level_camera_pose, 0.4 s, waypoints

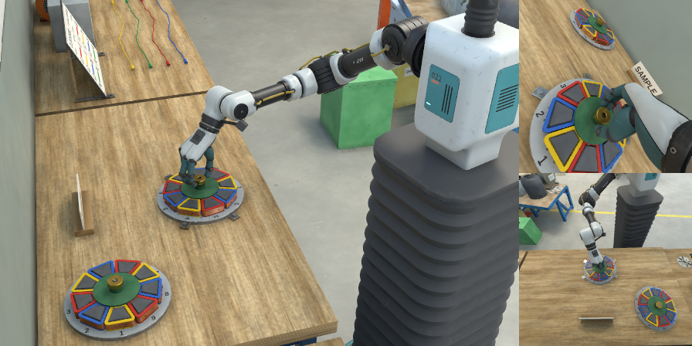R -170 1023 1464, 0 100 1, -72 0 -70, 39, tips 15 19 125, 24 74 125, 7 74 126, -10 41 66, -21 38 59. Base. Camera 1093, 0 57 82, 100 0 0
R458756616500600501428500430039t500500500i500500500m500500500r500500500l500500500 B500500500

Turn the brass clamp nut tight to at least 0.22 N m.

R457756616500600501479501402039
